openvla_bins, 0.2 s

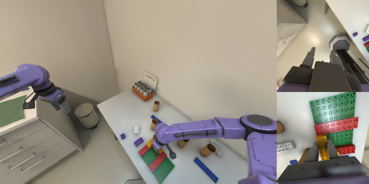R 126 351 611, 0 73 68, -78 43 -46, 30. L -399 89 508, 0 74 68, 97 16 -18, 51. Base. Camera 717, 0 -74 -68

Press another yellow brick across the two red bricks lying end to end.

128 127 128 127 128 128 191 128 128 128 128 128 128 140 128 128 128
